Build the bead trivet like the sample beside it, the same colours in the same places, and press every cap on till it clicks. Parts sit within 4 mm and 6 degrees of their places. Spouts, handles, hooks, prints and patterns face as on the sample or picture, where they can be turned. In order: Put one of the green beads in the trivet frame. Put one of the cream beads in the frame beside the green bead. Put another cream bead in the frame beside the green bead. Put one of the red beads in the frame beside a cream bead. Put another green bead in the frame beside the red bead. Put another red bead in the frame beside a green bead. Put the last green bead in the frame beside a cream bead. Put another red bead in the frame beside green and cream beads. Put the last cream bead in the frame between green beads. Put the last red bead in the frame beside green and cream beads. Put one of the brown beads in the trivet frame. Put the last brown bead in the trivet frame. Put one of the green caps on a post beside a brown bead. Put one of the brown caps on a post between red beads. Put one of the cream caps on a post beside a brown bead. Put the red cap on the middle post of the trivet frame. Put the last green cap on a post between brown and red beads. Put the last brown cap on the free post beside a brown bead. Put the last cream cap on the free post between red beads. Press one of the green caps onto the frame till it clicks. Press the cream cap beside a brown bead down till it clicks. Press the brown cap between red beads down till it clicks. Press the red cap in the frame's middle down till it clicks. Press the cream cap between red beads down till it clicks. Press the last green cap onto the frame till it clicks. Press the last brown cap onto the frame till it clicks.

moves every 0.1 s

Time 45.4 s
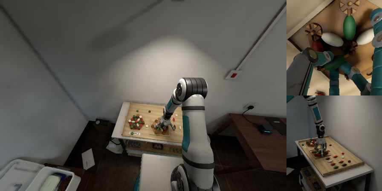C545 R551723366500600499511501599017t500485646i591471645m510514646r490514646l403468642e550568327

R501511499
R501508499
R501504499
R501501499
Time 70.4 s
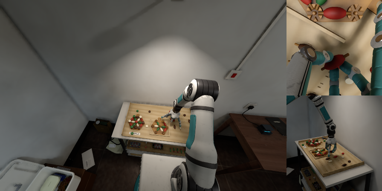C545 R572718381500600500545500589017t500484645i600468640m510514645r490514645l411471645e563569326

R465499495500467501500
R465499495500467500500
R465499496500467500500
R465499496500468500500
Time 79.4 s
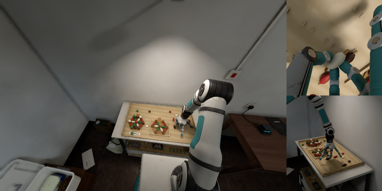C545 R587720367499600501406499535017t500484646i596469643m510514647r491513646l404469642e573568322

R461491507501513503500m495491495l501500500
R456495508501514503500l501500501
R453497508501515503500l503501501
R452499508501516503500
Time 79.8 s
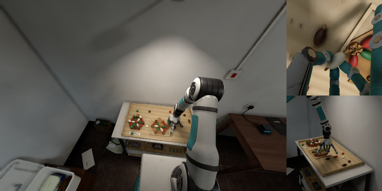C545 R568718371496600502416495555017t500484646i597468642m510514647r491513646l406469643e564565323

R454501508502515503500m496490495l499500499
R458504508502513504500l502501501
R465506506501511504500r504492496l504501502
R475506504500509503500
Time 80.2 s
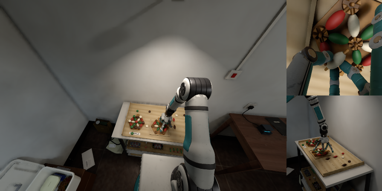C545 R552720374493600505427491568017t500484646i598468642m510514647r491513646l408470644e554566325

R485504503500506502500
R494502501
R499500499
hold
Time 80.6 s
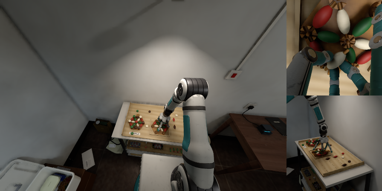C545 R548722375491599505431490572017t500484646i598468642m510514647r491513646l410471645e552568326

hold
hold
hold
R502499499
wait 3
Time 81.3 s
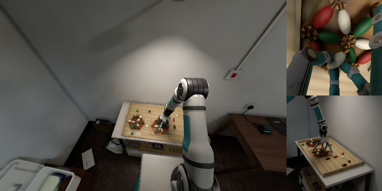C545 R548722375491599505431490572017t500484646i598468642m510514647r491513646l410471645e552568326

R500505500
R500511500501501500500
R500513500
R501510500500501500500
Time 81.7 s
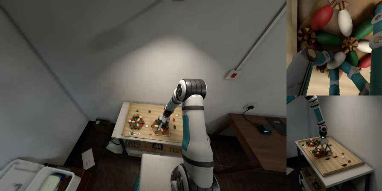C545 R548726375491599506432490573017t500484646i598468642m510514647r491513646l410471645e552571328

R501507499
R501504499
hold
hold
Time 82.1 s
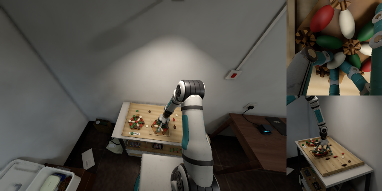C545 R548728375491599505432490573017t500484646i598467641m510514647r491513646l410471645e552573330

hold
hold
hold
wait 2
R500500499t500505498m498495498r502496498
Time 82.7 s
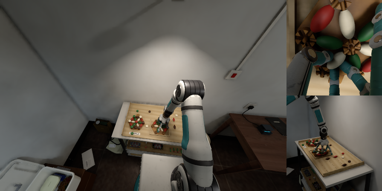C545 R548728375491599505432490573017t500484646i598467641m510514647r491513646l410471645e552573330

R500501499t500499500i501500500m500499500r500499500
Rm500501500r500501500
Rm500501500r499501500
Rt500500499i499501501m501501499
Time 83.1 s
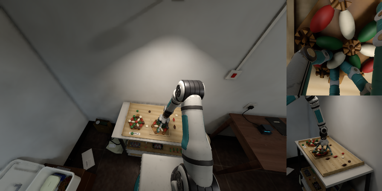C545 R548728375491599505432490573020t500482647i599466640m510515647r490515647l410471645e552573330

Ri497502502r499501500
Rt500498500i496502503m502501500r499502500
Ri498501501m501501500r499501500
R501495499t500497500i498502501m502503500r498502500
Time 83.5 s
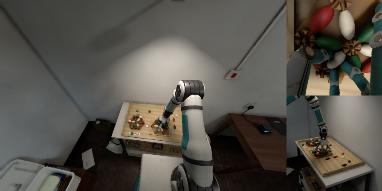C545 R548728375491599505432490573023t500480646i597466641m511516647r489516647l410471645e552573330

R501485499t500494500i503501498m505507500r496505500l490497494
R505479501501498499500t500491500i512498492m506508500r494508500l485495491
R512480503500494499500t500490500i512497492m506508500r493509500l482494488
R522485506500488498500t500494500i514496489m504505500r495506500l486496490
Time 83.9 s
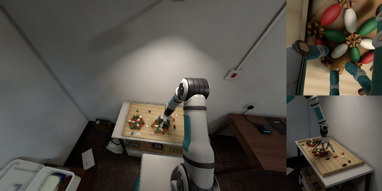C545 R551720377492600505427491568043t500470646i604466637m517524646r483524646l394466635e553568327

R532490511500482497500t500497500i508497493l491497493
R539494513499477496500i507498494
R544498514499474496500
R545501514499474496500l498500498
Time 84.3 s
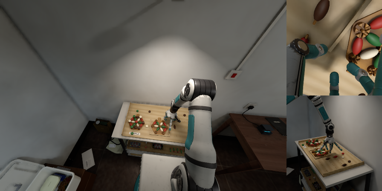C545 R569719383496600502408496539048t500468646i612464630m519526647r481526646l389464631e561569327

R543504514499476496500
R535507511499480497500i500500499l498499498
R525508508500485498500l497499497
R515505504500491498500i501499499
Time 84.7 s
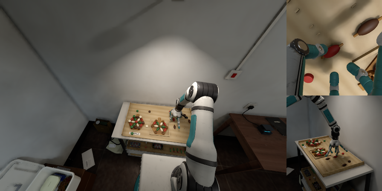C545 R582722387499600500401499512048t500468646i610465632m519526647r481526646l388464630e568576329

R506502501i502499498l499500499
Rl499499499
R500499499l498499498
Ri501500499l498499498
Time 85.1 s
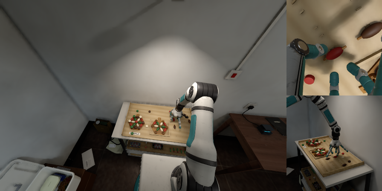C545 R583722387500600500401500511048t500468646i612463630m519526647r481526646l388463630e568576330

R500503499t500503500m498497500r502497500l499500499
R500512499t500507500m496494500r504495500
R500516499t500509500m494492500r506492500
R500514500t500510500m493491500r506491500
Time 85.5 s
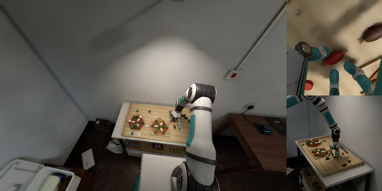C545 R583727388500600500401500511033t500476646i613464629m515520647r486520647l387463629e568580331

R500510499t500511500m493491500r507491500
R500506499t500503499i499500501m498497499r502498499l501500501
R500502499t500501500i500500499m499499500r501499500l501500500
R500501499t500502499i500499500m499498499r501498499
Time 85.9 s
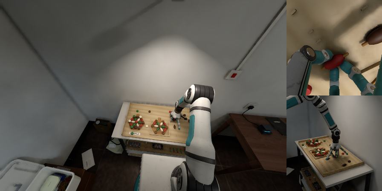C545 R583730388500600500401500511021t500481646i612464630m511515647r489515647l388464630e569582333

Rt500507498i498501502m496494498r504494498l503501502
Rt500511495i494502505m494491495r506492495l504501504
Rt500511494i494502505r506492495l505502504
R500494499i494502505m494492495l506502505
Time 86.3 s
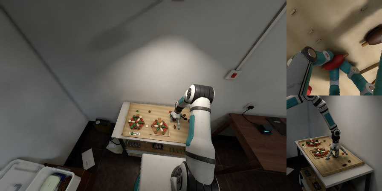C545 R583730387500600500401500511017t500484646i607465634m510514646r491514646l393465634e569582333

R500484499i494502505l506502505
R496478497500499500500t500510495i494502505l506502504
R489477493500497500500i494502504l506502504
R480480489500494500500i494502504l506502504
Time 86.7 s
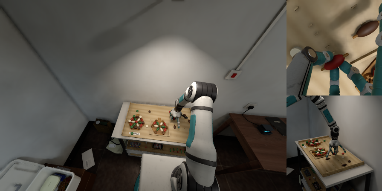C545 R579721386500600500400500508017t500484646i600467639m509514646r491514646l400467639e567576330

R469486485500491500500i494502504m495492495l507502504
R461491481500489500500i494502504r504492496l507502504
R456495478500488501500l507502504
R454497477500488501500
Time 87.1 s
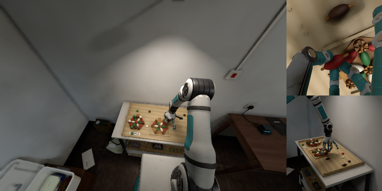C545 R562718378500600501400500491017t500483646i594469643m509514646r490514646l408470643e558568326

R454498477500487500500i499500500l504502502
R454500476500487500500
R454501476499487501500
R456502478499488501500i498501501
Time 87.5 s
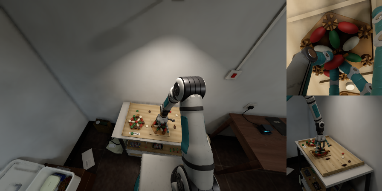C545 R542718368500600500404500472017t500483646i593470643m509514646r490514646l411471645e546564324

R459503480500489500500
R467505482500491500500
R476506487500493501500
R486505492500496501500i498501501
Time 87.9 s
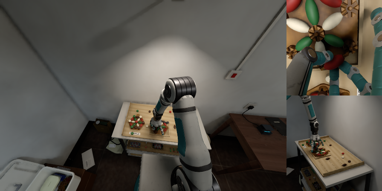C545 R528721361500600500408500460017t500483646i591470644m509514646r490514646l411471645e537564323

hold
R500499499
R501499499500500501500
hold
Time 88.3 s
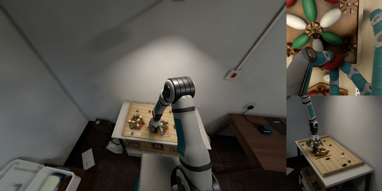C545 R528721361500600500408500460017t500483646i590471645m509514646r490514646l411471645e536564323

hold
hold
R500506499500501500500
R499512499500502500500
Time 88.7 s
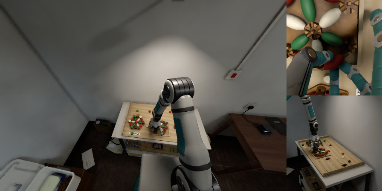C545 R527723361500600500408500461017t500483646i590471645m509514646r490514646l411471645e535565323

R500513499500502500500
R500511499
R501508499
R501505499
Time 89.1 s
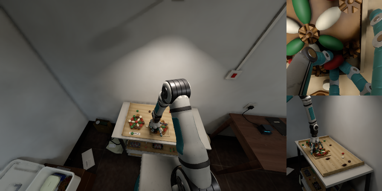C545 R527728361500600500408500462017t500483646i590471645m509514646r490514646l411471645e535569326

hold
hold
Rt500511494i499500500m496492496r505493496
hold
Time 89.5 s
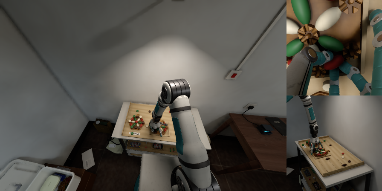C545 R527728361500600500408500462017t500484646i589471645m510514646r490514646l411471645e535570327

Rt500508496m497494497r504494497
Rt500503499i501500500m499498499r501498499
R500500499t500499500m500500499r499500500
Rm500501500
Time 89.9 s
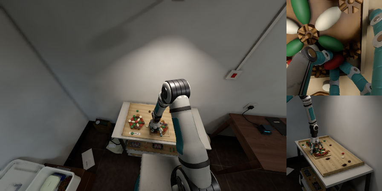C545 R527728361500600500408500462019t500482647i590471645m510514646r490514647l411471645e535570327

Rt500499500m500501500r499501500
Rm501501500
Rt500499500m501501500r499501500
Rt500499499
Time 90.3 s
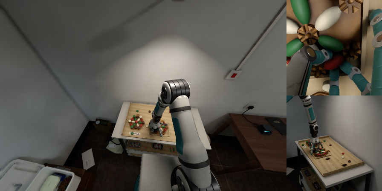C545 R527729361500600500408500462021t500481647i590471645m511515646r489515647l411471645e534570327

hold
R501495499t500498500i503499498m501502500r499502500l497499499
R501486499t500495500i512496493m504505500r496505500l488496494
R505479500500501500500t500491500i516495490m506507500r494507500l487495492
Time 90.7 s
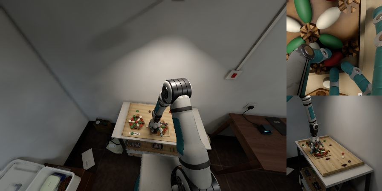C545 R527725361500600500408500462029t500477646i597469642m513518646r487518646l404469642e535568325

R513479501500503500500t500490500i516494489m507509500r494509500l487496492
R525484501500507500500i511496491l488496491
R537489503500510500500i507497494r497504500l490497492
R546492504500512500500i504499496
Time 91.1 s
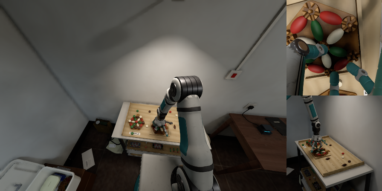C545 R540719362500600500404500473047t500469646i611464631m519526646r482526646l390465632e542563322

R552495504500514500500i503499497l496499496
R555498504500515499500
R556500504500515499500i504499496
R554502504500514499500i504499496l497499497
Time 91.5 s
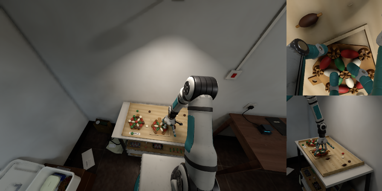C545 R563718365500600500400500495048t500468646i610464632m519526646r481526646l390465632e556563322

R550505504500513500500
R542507503500511500500
R532507502500508499500
R520506501500505499500
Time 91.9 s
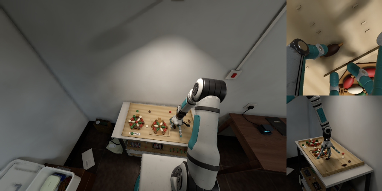C545 R579722366500600500400500510048t500468646i610464631m519526646r481526646l389464631e567567323

hold
R501500500
R500499499
hold
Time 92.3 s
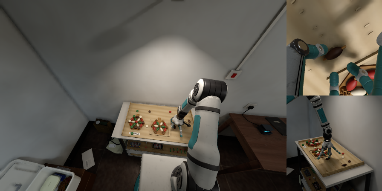C545 R580722366500600500401500511048t500468646i610464631m519526646r481526646l389464631e568568324

R500503499t500502500i502499498m499498500r502498500l498499498
R500511500t500506500m496495500r504495500
R500516500t500509500m495492500r506493500
R500515499t500511500m493491500r506491500
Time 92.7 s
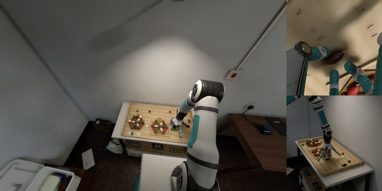C545 R580727366500600499401500511034t500476646i611464631m515521647r485521647l388464630e569571326

R500511499t500511500m493491500r507491500
R501506499t500501499m499498499r501498499
R501503499t500505498i500500499m497495498r503495498l501500501
Rt500499500i502499498m498498500r502498500l500500499
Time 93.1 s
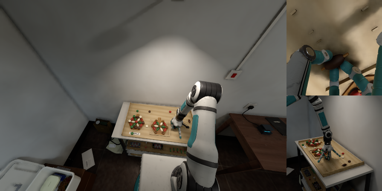C545 R580730367500600500401500511020t500482645i609464632m511515646r489515646l388464630e569574328

Rt500498501m498497501r502497501
Rt500501499i503499497m499499499r500499499l499500499
Rt500506497i500501500m498496497r502496497l501500500
Rt500510495i496502504m496494495r505494495l503501502
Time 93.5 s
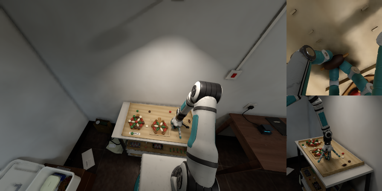C545 R580730367500600500401500511018t500482645i609465633m510514646r490513646l392465634e569574328

R500498499i494502505l505502504
R500490499i494502505m496494496l504501503
R500481499500501500500i494502504r504494496l502501502
R497477501500505500500i496501503l501500501
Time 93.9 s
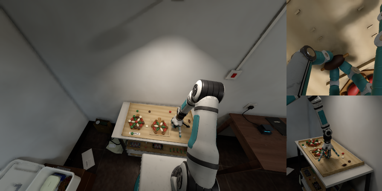C545 R580725366500600500401500512017t500483645i602467639m510514645r491513645l400468640e569571326

R492478503500510500500i496501502
R485483505500517500500i496501503
R480489508500524500500
R477493510500528500500i496501502
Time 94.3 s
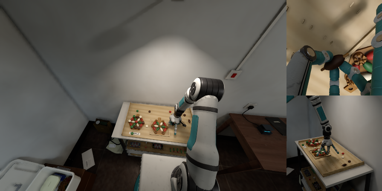C545 R573719370501600500409501540017t500483645i598468641m510514645r491513645l400468640e564566323

R475496511500531500500i501500499
R474498510500532500500t500509496i501500499r503494497
R474499510500532500500i498501501
R475499511501532501500
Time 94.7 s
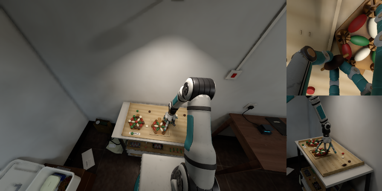C545 R563718374501600499433501574017t500483645i597468641m510514645r490513645l400468640e557566325

R475499511501533501500
R474500511500533500500i497501502m496494497r504494497
R474501510500532500500
R476503509500530501500
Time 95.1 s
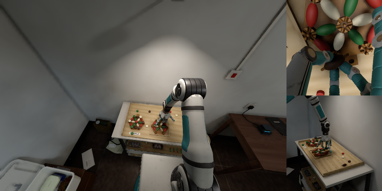C545 R550719379501600499481501598017t500484645i593470644m510514646r490514646l400468640e550568327

R479504509500527501500
R484505507501521500500i500500499
R489506504501515500500
R495503502500508501500
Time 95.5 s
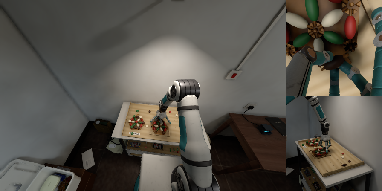C545 R544721382501600500508500600017t500484645i592470644m510514646r490514646l400468640e546571329

R499500500i497501501
hold
hold
R501506499500501500500
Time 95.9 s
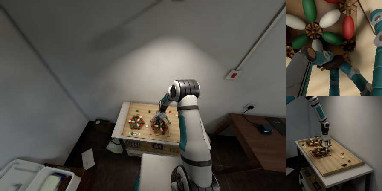C545 R543722383500600499511501599017t500484645i590471645m510514646r490514646l400468640e546572329

R502513499
R502514499
R502510500501501500500
R501507499
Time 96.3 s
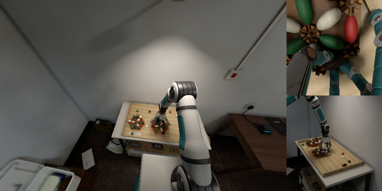C545 R544727382500600499513501599017t500484645i590471645m510514646r490514646l400468640e546576332

R501505499
hold
hold
hold
R500500499t500504498m498497498r502497498
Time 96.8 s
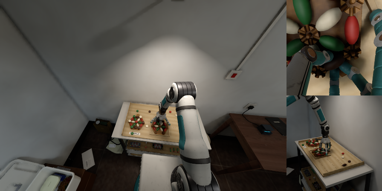C545 R544728383500600500512500599017t500484645i590471645m510514646r490514646l400468640e546577332

Rt500501500m500499500r500499500
Rt500499500m500501500r500501500
Rm501501500r499501500
hold
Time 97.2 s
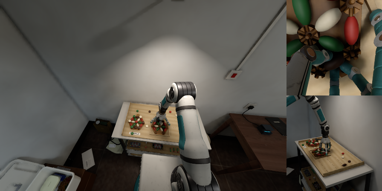C545 R544729383500600500512500599021t500482646i590471645m510516646r490515646l400468640e546577332

hold
hold
hold
R501490499t500497500m502502500r498502500
R502480499500499500500t500491500i509497495m504505500r496506500l495498496
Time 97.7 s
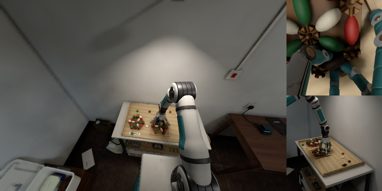C545 R544727382500600500512500599022t500481646i590471645m511516646r489516646l400468640e546576332

R509478499500495500500t500488500i516495491m506508500r494508500l491497493
R518481499500490500500t500490501i516495490m506508501r494508501l493498494
R529486499500485500500t500494501i513496490m505506501r495506501l495499496
R538491499500479500500i509497493l494498495
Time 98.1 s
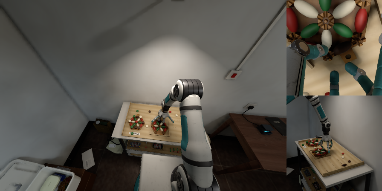C545 R549720383500600500502500600042t500470646i605466636m517524646r483523646l394466636e550570328

R545494499500475500500i506498495l494498494
R549497499500473500500i503499497l495498495
R550498499500472500500
R550499499500472500500i503499497
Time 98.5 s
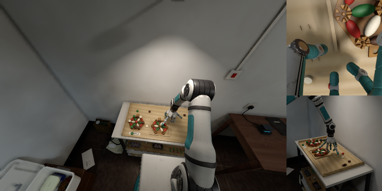C545 R568718383500600500465500594047t500468647i610465632m519526647r481526647l389464630e562570327

R550499499501472500500i504499496
R550499499501472499500
R550499499500472499500i504499496
R549500499500472499500
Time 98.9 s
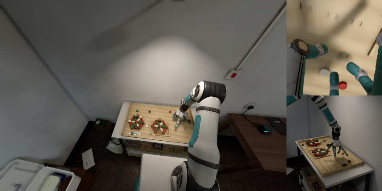C545 R593718383500600500426500567047t500468647i610465632m519526647r481526647l388463629e574573326

R549500499500472500500
R549501500501472500500i504498496
R546504499501474499500
R541506499500476499500i502499498
